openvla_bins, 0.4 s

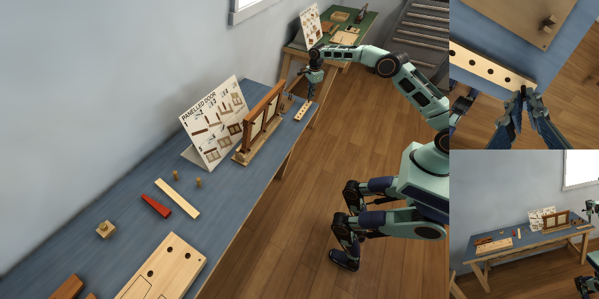R 528 -331 1335, 16 63 76, -18 -74 65, 9. Base. Camera 835, 1 -67 -74

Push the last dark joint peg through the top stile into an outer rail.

98 126 101 151 105 168 12 128 128 128
